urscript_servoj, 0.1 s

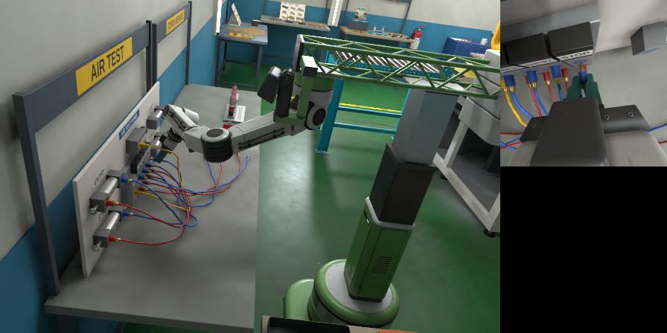R joints -39 77 94 98 -50 -73 -63, 894 -92 146, 50 0 -87, 0 -100 0, 14. Torso joints 523. Base. Camera 545 1331 953, -2 -87 -49, -99 -4 12
servoj([-0.6892, 1.3461, 1.6382, 1.7093, -0.8762, -1.2768, -1.1055])
rq_move(217)
set_torso([0.523])
set_base([0.000, 0.000, 0.0000])

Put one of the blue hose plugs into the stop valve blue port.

servoj([-0.6754, 1.3440, 1.6287, 1.6657, -0.8828, -1.2631, -1.0767])
rq_move(254)
set_base([0.000, 0.000, 0.0003])
